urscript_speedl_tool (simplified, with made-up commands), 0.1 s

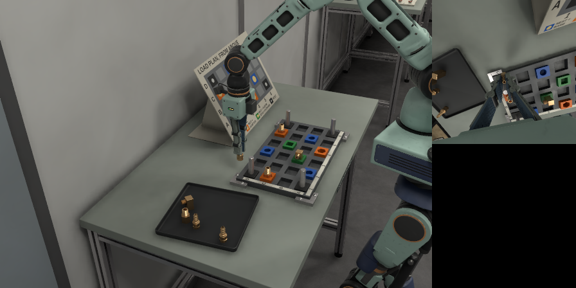R 44 768 1222, 1 100 0, 50 0 87, 10. Base. Camera 871, -2 53 85, 100 4 0

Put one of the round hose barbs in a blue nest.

speedl(in_tool([-0.048, 0.233, -0.003, 0.00, 0.00, 0.00]), a=5)
rq_move(254)
set_base([0.000, 0.000, 0.00])
